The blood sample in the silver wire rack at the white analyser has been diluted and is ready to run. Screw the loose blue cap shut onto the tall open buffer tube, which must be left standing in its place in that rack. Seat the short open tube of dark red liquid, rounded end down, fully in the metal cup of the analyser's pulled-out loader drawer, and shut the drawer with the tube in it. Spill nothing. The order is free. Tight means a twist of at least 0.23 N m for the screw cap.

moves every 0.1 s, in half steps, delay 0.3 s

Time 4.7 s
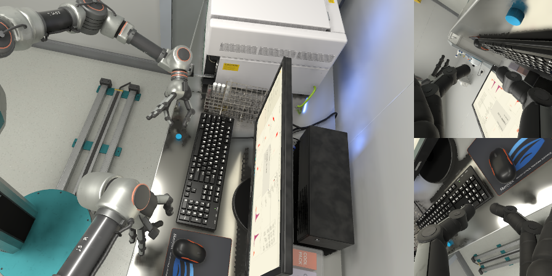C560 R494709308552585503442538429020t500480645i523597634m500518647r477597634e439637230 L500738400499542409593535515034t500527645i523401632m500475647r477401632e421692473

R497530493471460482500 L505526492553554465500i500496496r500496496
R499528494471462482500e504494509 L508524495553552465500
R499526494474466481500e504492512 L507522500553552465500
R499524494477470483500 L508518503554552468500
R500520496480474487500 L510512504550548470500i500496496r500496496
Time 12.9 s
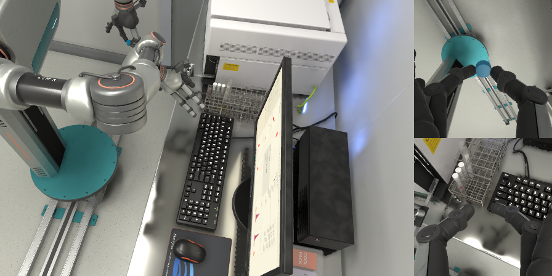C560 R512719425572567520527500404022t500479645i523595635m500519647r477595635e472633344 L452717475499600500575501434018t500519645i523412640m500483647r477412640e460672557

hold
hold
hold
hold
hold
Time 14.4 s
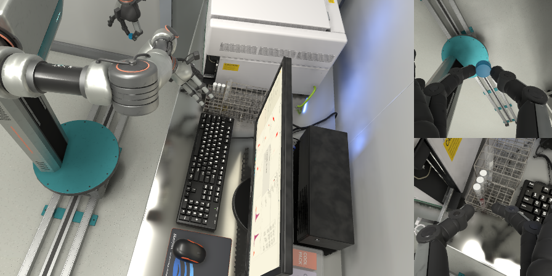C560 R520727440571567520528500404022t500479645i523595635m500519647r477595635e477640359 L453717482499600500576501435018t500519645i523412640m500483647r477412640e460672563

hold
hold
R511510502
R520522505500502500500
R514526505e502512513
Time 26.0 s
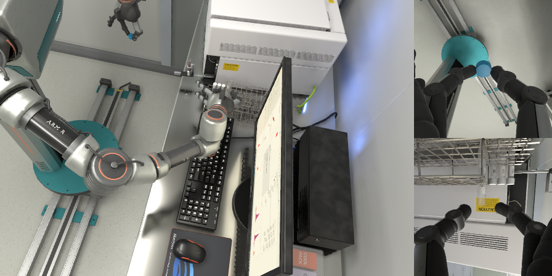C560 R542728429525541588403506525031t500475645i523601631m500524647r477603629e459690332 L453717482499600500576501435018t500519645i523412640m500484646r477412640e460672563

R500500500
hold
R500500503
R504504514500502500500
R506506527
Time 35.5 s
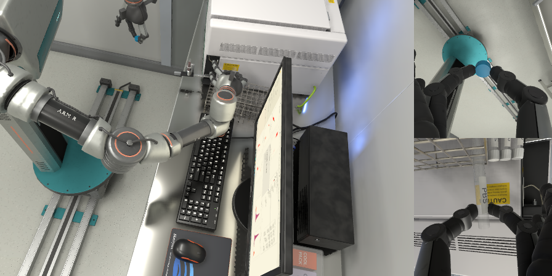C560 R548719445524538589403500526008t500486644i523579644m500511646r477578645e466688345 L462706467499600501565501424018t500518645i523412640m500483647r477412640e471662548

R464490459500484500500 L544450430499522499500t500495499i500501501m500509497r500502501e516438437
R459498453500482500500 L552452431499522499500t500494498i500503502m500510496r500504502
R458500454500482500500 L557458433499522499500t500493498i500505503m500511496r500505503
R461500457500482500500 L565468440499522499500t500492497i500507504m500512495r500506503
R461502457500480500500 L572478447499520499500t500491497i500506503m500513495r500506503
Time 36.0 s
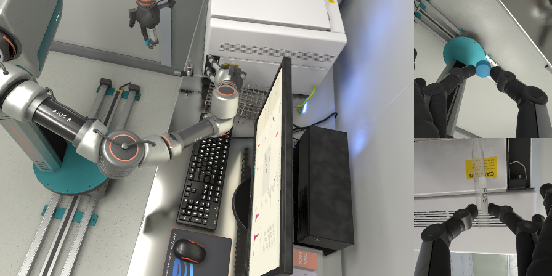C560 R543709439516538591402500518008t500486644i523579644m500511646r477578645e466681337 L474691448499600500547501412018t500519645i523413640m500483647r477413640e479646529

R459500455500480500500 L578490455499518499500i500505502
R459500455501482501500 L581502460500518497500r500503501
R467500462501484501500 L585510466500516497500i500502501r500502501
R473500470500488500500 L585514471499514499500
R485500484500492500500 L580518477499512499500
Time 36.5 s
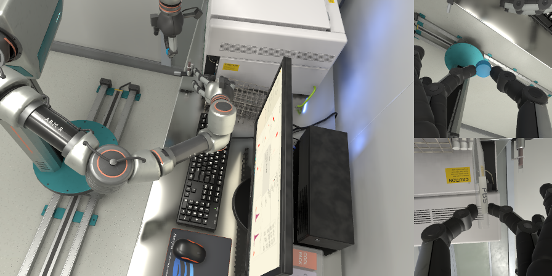C560 R531709426500538593400500500008t500486644i523579644m500511646r477578645e460681327 L493683431499600500528501404017t500519645i523420644m500484646r477420644e481640512

L570520482500510497500
L553524486500508497500
L539528489
L528532493
L521534497t500493497m500511496
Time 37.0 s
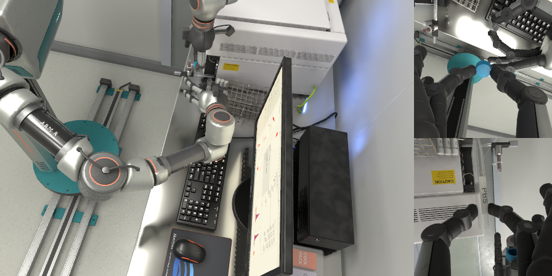C560 R525709420491537592400500491008t500486644i523578644m500511646r477578645e458681323 L515686423499600501515501401017t500518645i523422645m500484646r477422645e481641497

L517532499t500495499i500499500m500507498r500499500
L513528498t500496499i500495498m500506498r500496498
L507516498499500499500i500493497r500493497
Li500493496r500493496
Li500495497r500494497
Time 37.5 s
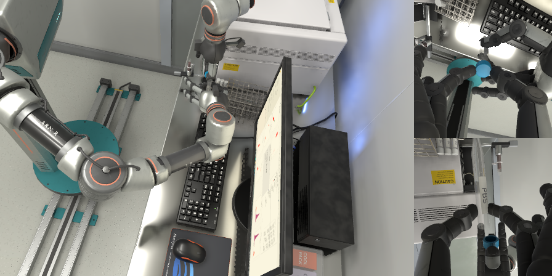C560 R525709420491537592400500491008t500486644i523578644m500511646r477578645e458681323 L523695421499600500513501401017t500519645i523422645m500484646r477422645e481645492

L500500500
hold
L501504501501500499500i500498499r500499499
L504508504
L503506503500500497500
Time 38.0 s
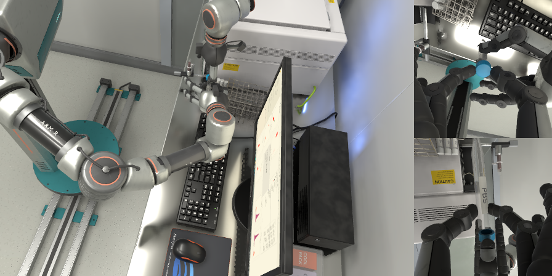C560 R525709420491537592400500491008t500486644i523578644m500511646r477578645e458681323 L524697421500600500513500401018t500519645i523414641m500484647r477413641e481646492

hold
hold
hold
L501500499
L503502500
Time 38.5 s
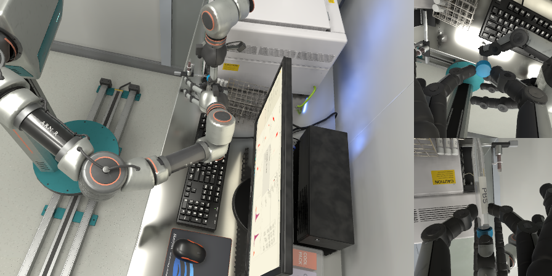C560 R525709420491537592400500491008t500486644i523578644m500511646r477578645e458681323 L524698421502600500513500401018t500519645i523412640m500484647r477413640e481647492

L501504501
L500504500
L500504500
L500504500
L500504500
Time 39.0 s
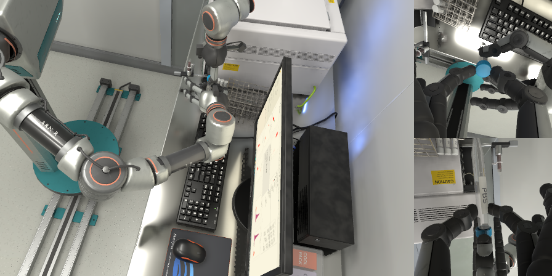C560 R525709420491537592400500491008t500486644i523578644m500511646r477578645e458681323 L525698421502600500513500401018t500519645i523412640m500484647r477412640e481647492

R500500500 L500504500
hold
hold
hold
L497500500
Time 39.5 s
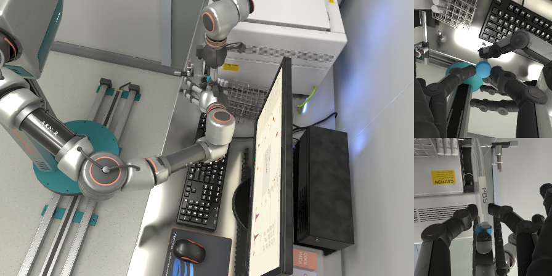C560 R525709420491537592400500491008t500486644i523578644m500511646r477578645e458681323 L525699421502600500513500401018t500519645i523412640m500484646r477412640e481647492

L497500500
hold
L497500500
hold
hold
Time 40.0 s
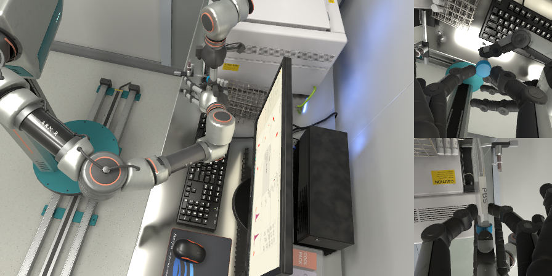C560 R525709420491537592400500491008t500486644i523578644m500511646r477578645e458681323 L524699421502600500513500401018t500519645i523412640m500484646r477412640e481648493

hold
L501502499
hold
hold
hold
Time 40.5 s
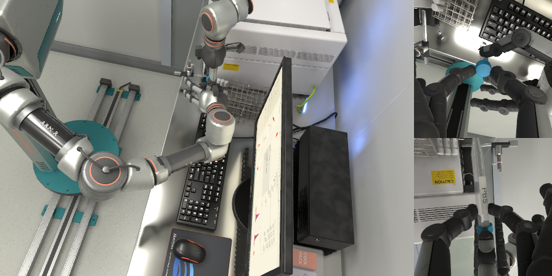C560 R525709420491537592400500491008t500486644i523578644m500511646r477578645e458681323 L524700422502600500513500401018t500519645i523412640m500484646r477412640e481648493

L500500500500530500500t500494498i500501501m500509497r500501501
L499500501500562500500i500503502r500503502
L500500503500580500500t500493497i500504502m500510496r500505503
L501502501500590500500t500492497m500512495r500505503
L501502501500596500500t500491497i500503501m500514495r500505502
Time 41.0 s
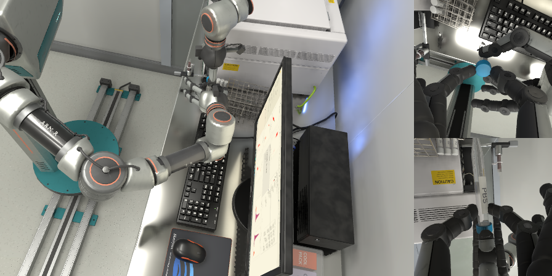C560 R525709420491537592400500491008t500486644i523578644m500511646r477578645e458681323 L524700421502600500503500400018t500519645i523412640m500484646r477412640e481648493

L501500501500596500500t500490496i500504502m500516494r500504502
L501500501500596500500t500488496i500505502m500518493r500504502
L501500501499596501500t500487495i500505502m500519492
L501500501499596501500r500502501
L500502500500596500500
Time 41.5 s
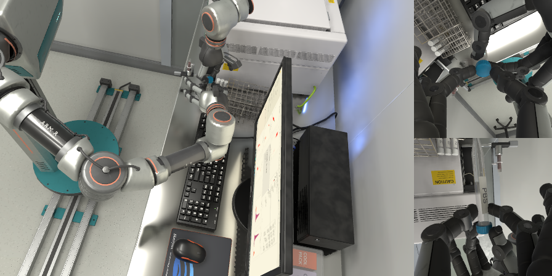C560 R525709420491537592400500491008t500486644i523578644m500511646r477578645e458681323 L524700422501600499426500432017t500518645i523417643m500484646r477419644e481648493

L501502499500586500500m500519492r500501500
L501500499500568500500t500491497m500515495
L500500500500540500500t500497499m500505498
Lt500501500m500499500r500499500
Lt500502500m500499500
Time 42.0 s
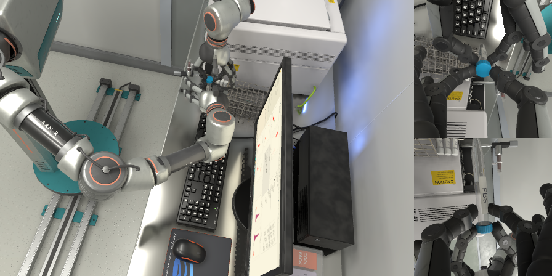C560 R525709420491537592400500491008t500486644i523578644m500511646r477578645e458681323 L525700422499600498401500515016t500518645i523422645m500484646r477422645e481648493

Lt500502500m500499500
Lt500502500m500498500
Lt500503500m500497500
hold
Li500492496r500492496
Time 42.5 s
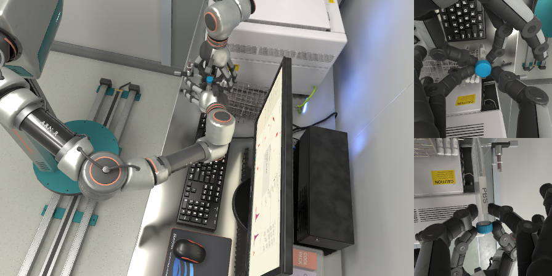C560 R525709420491537592400500491008t500486644i523578644m500511646r477578645e458681323 L525700422499600499405500532021t500520645i523422645m500482647r477421645e481648493

Li500484491m500499500r500486492
L500500500500494500500t500501500m500499500r500483489
L500500500500468500500i500487492r500485489
L500500500500436500500i500490493r500489491
L500500500500412500500i500492494r500493494
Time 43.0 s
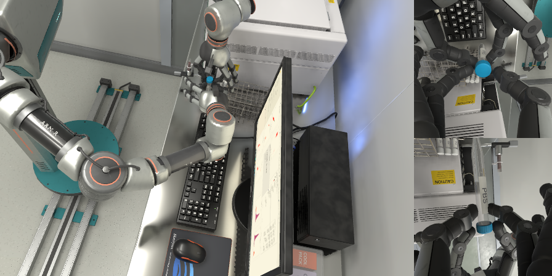C560 R525709420491537592400500491008t500486644i523578644m500511646r477578645e458681323 L525700422499600499405500532026t500523645i523416642m500479647r477415642e481648493

L499502499500398500500i500494495r500496497
L500502497500394500500
L501502499501392501500r500499499
L500500500501392501500
L499500499501392499500
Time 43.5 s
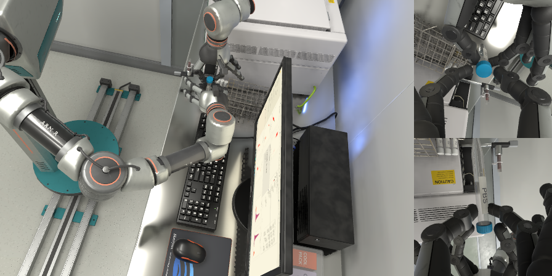C560 R525709420491537592400500491008t500486644i523578644m500511646r477578645e458681323 L525700422500600498405500469027t500523645i523400631m500478647r477399630e481648493

L500502500501392499500
L501502499500392500500
L501500499500392500500
L500500500500392500500
L500500500500392500500
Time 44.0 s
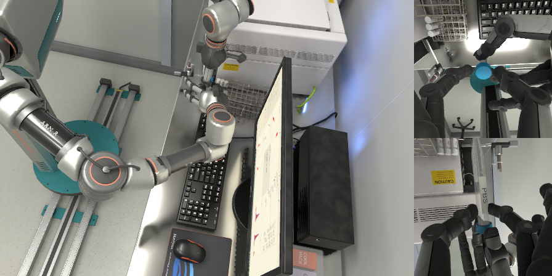C560 R525709420491537592400500491008t500486644i523578644m500511646r477578645e458681323 L525701422501600500480500402027t500523645i523398629m500478647r477398629e481648492

L500502500501394501500
L501502499501406501500
L501502499501422499500t500497500m500503500
L500502500501456499500t500495500m500505500
L500500500500486500500
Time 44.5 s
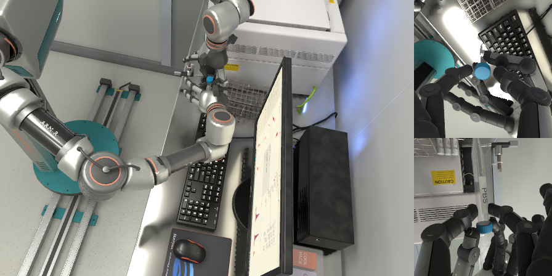C560 R525709420491537592400500491008t500486644i523578644m500511646r477578645e458681323 L525701421500600501574500433027t500523645i523398629m500478647r477398629e481648491

L500500500t500495500m500505500
Lt500495500m500500499
Lt500498499m500505498
Lt500494497i500504503m500513495r500502502
Lt500490495i500506505m500520492r500504504
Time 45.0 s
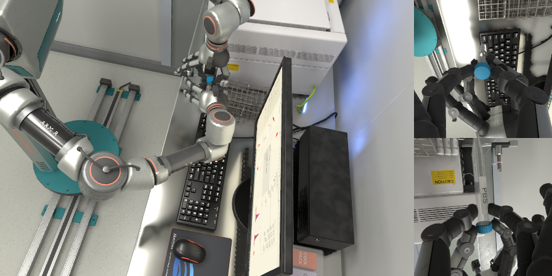C560 R525709420491537592400500491008t500486644i523578644m500511646r477578645e458681323 L525701421500600502594500465020t500519645i523398629m500481647r477398629e481648490

Lt500489495i500506505m500521492r500506505
Li500506505r500506505
Li500506505r500506505
Lt500489496i500507505m500519493r500507505
Li500507504r500507505
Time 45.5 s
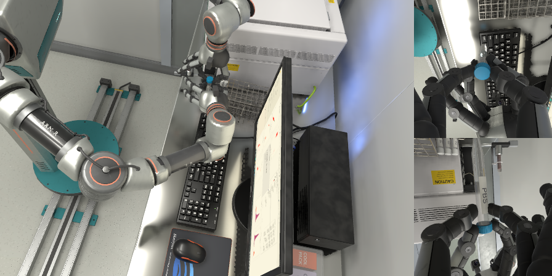C560 R525709420491537592400500491008t500486644i523578644m500511646r477578645e458681323 L525701421500600502593500464017t500517644i523403633m500483646r477401632e481648490

L500500500500506500500i500506504r500507504
L500500500500532500500i500507504r500507504
L500500500500564500500i500507504r500507504
L500500500500588500500i500505503r500507504
L499500499500602500500i500504502r500507504
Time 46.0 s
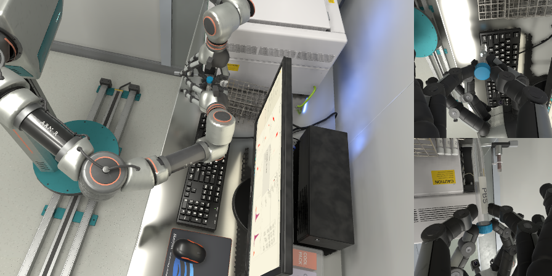C560 R525709420491537592400500491008t500486644i523578644m500511646r477578645e458681323 L525701421500600502593500462016t500517644i523412640m500483646r477410639e481648490

L497500500500606500500
L499500501500608500500
L499500501500608500500
L499500501500608500500i500502500r500501500
L500500500499608501500
